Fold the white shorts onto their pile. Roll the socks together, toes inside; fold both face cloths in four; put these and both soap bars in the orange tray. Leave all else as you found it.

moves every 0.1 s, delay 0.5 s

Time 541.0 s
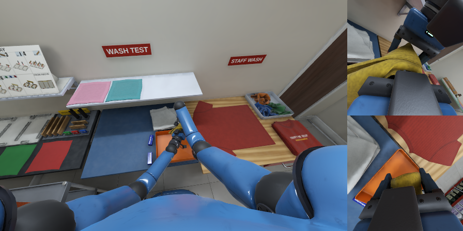C552 R524697380530596501586474457075e531638303 L519689376544506589575443466022e454653262 E494552

hold
hold
hold
hold
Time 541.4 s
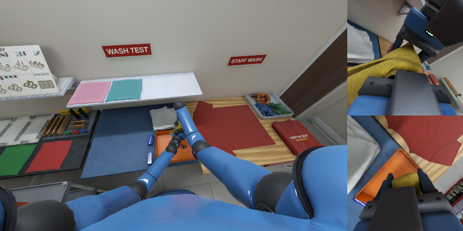C552 R524697380530596501586474457065e531638303 L519689376544506589575443466022e454653262 E494552

R500499500500500500490
R500499500500500500490
R501500499499500500496
hold
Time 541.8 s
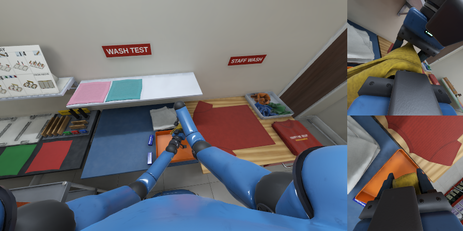C552 R524697380530596501586474457061e531638303 L519689376545506589575443466022e454653262 E494552

hold
hold
R500500498500500500490
R500500498500500500490
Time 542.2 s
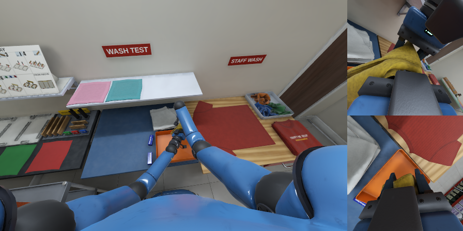C552 R523697380530596501586474457052e531637303 L519689376545506589575443466021e454653261 E494552

R500500498500499500496
R500500499
hold
R500500499500500500500
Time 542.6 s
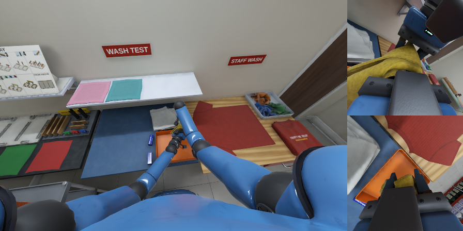C552 R524697380530596501586474457042e531637304 L519690376545506589575443466021e454653261 E494552

R499500499500500500490
R499500498500500500490
R499501498500500500495
hold
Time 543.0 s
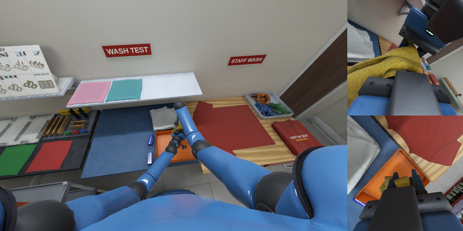C552 R524697380530596501586474457036e531637303 L519690376544506589575443467021e454653261 E494552

hold
R499500499500500500490 L502497501501500500493
R499500499500500500490
R499500499500500500493
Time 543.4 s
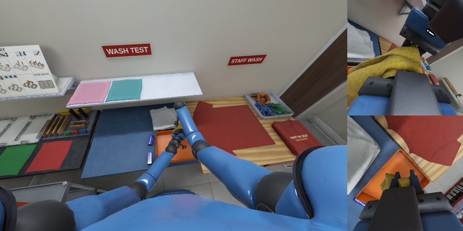C552 R524697380530596501586474457022e531637303 L518690376544506589575443467021e454653261 E494552

R499501498500500500493 L502498501500500500504
R499501498500500500495
R499500498500500500495
R499500499500500500495
